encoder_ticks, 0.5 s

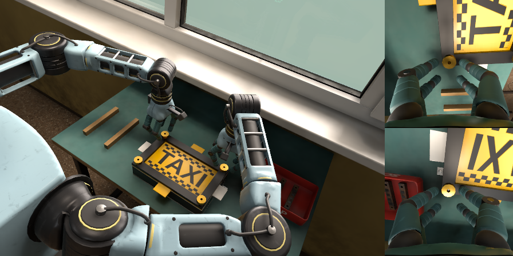R joints 71 56 -66 97 -99 100 119, 497 -286 81, 0 0 -100, -16 99 0, 35, tips 18 -26 131, 19 26 131, -19 24 131, -19 -24 130. L joints 92 4 -92 74 -88 89 -113, 479 -49 80, 0 0 -100, -100 6 0, 36, tips 18 26 131, 19 -26 131, -19 -24 131, -19 24 131. Torso joints 573. Base. Camera -11 -420 731, 62 32 -72, 55 -83 10
2861,2682,1299,3149,917,3182,3401,35,18,-26,131,19,26,131,-19,24,131,-19,-24,130,3089,2096,1002,2895,1042,3056,761,36,18,26,131,19,-26,131,-19,-24,131,-19,24,131,573,0,0,2048

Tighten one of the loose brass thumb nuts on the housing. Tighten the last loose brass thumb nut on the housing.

2870,2695,1278,3204,931,3175,2605,35,18,-26,131,19,26,131,-19,25,131,-19,-25,131,3094,2084,998,2925,1048,3052,1646,36,18,27,131,19,-26,131,-19,-25,131,-19,25,131,573,0,0,2048
